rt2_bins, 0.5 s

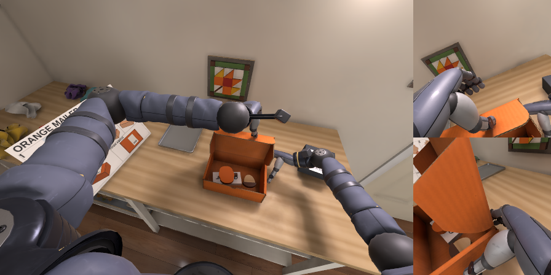R 565 -40 52, -53 52 -67, 70 71 0, 96, tips 15 -12 123, 21 105 124, 4 106 125, -13 106 121, -28 104 102. L 576 25 270, 30 -28 -91, -95 -12 -28, 59, tips 15 -10 124, 21 -85 125, 4 -84 125, -13 -85 122, -27 -87 109. Base. Camera 126 29 659, 63 25 -73, 37 -93 0

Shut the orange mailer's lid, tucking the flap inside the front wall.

0 128 128 128 128 128 130 1 128 128 128 128 128 128 128 128 128 128 128 128 128 128 128 74 121 66 136 160 131 95 128 129 128 128 128 128 128 128 128 128 128 128 128 128 128 128 128 128
